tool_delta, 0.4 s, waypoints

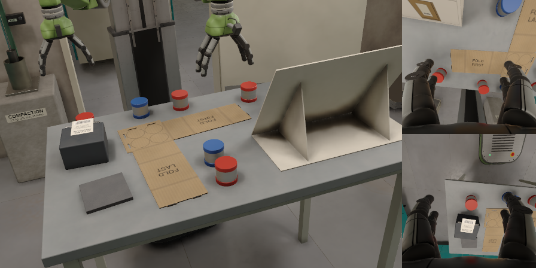R -451 433 1182, 0 100 0, 91 0 40, 126, tips 18 -74 147, 18 74 147, -18 74 147, -18 -74 147. L 36 433 1094, 0 100 0, -91 0 -40, 126, tips 18 74 147, 18 -74 147, -18 -74 147, -18 74 147. Base. Camera 635, -4 52 86, 100 8 0

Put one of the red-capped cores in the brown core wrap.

R500500500 L501501500 B556516448
